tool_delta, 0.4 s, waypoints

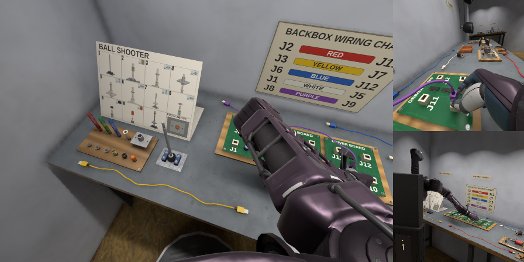R 495 545 239, 31 68 66, 91 -2 -40, 4, tips 13 28 104, 13 52 105, 5 38 52, -9 36 47, -18 35 43. Base. Camera 1423, 0 81 59, 100 0 0

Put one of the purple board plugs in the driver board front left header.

R495499504500500500496t501515495i502484494m500500500r500500500l500500500 B500500500
